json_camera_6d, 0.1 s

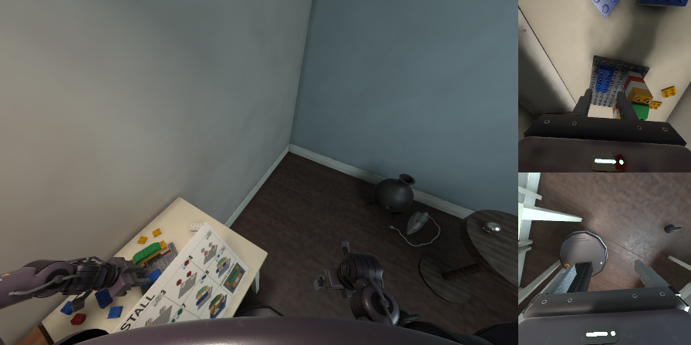R 248 372 590, 0 67 74, 100 -1 1, 110. L -419 368 642, 21 47 86, -72 -52 46, 45. Base. Camera 804, 0 -67 -75
{"right": {"position": [0.248, 0.372, 0.590], "rotation": [-0.018, -0.745, 0.667, 1.000, -0.014, 0.012], "gripper": 0.110}, "left": {"position": [-0.419, 0.368, 0.642], "rotation": [-0.667, 0.709, -0.228, -0.715, -0.523, 0.464], "gripper": 0.045}, "base": [0.000, 0.000, 0.000]}

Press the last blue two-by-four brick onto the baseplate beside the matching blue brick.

{"right": {"position": [0.248, 0.372, 0.590], "rotation": [-0.018, -0.746, 0.666, 1.000, -0.013, 0.013], "gripper": 0.110}, "left": {"position": [-0.431, 0.344, 0.608], "rotation": [-0.489, 0.812, -0.319, -0.859, -0.383, 0.340], "gripper": 0.045}, "base": [0.000, 0.000, 0.000]}
